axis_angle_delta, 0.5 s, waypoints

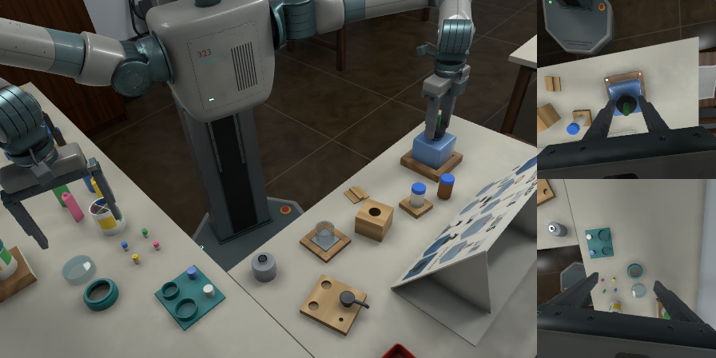R 438 -453 259, 0 0 -100, 0 -100 0, 128. L 447 443 122, 0 0 -100, -23 97 0, 56. Base. Camera 1116 -310 833, -70 26 -67, 44 89 -11

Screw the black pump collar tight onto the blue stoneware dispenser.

right position: 0.0 0.0 0.0; rotation: 0.03 -1.00 -0.08 0.1
left position: 0.0 0.0 0.0; rotation: 0.00 0.07 -1.00 0.9; gripper: 3.8
base: 0.0 0.0 0.0
